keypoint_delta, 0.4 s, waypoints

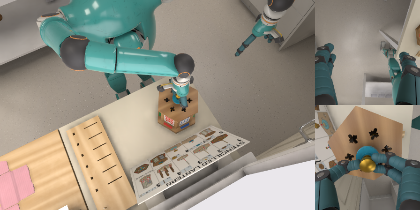R 59 833 359, 1 100 0, -31 1 95, 17, tips 0 -19 128, 12 15 129, -12 15 129. L 361 778 555, 0 100 0, -88 0 -47, 126, tips 0 75 145, 12 -74 147, -12 -74 147. Base. Camera 1885, -3 93 36, 100 3 0

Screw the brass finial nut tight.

R501500500495500514501500485t500516492i500487494m500486494 L500501499 B500500500
